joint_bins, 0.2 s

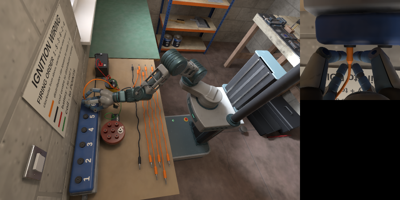R joints 40 -64 46 98 35 -31 -16, 820 -12 970, 95 -11 -28, 28 68 68, 25, tips 0 -24 157, 23 0 157, 0 21 157, -21 0 157. Torso joints 578. Base. Camera 638 479 1715, -20 -53 -83, -98 15 14

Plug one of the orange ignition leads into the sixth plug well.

128 127 128 129 129 128 129 55 128 127 128 129 128 128 128 129 128 128 128 128 128 128 128 128
